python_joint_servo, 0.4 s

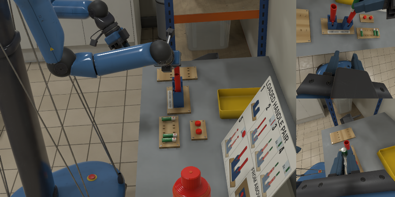R joints -6 4 92 49 -80 103, 493 -2 185, 15 76 -63, 99 -16 4, 13. L joints -32 -29 127 0 -63 19, 339 55 179, 49 -31 -82, -27 -94 19, 36. Torso joints 785. Base. Camera 509 -1600 1075, -6 84 -54, 100 2 -8
right.servo_j([-0.113, 0.072, 1.601, 0.852, -1.402, 1.800])
right.gripper.move(0.013)
left.servo_j([-0.551, -0.505, 2.219, 0.005, -1.100, 0.329])
left.gripper.move(0.036)
torso.move(0.785)
base.move(0.000, 0.000, 0.000)

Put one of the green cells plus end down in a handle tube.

right.servo_j([-0.117, 0.078, 1.577, 0.888, -1.369, 1.841])
right.gripper.move(0.000)
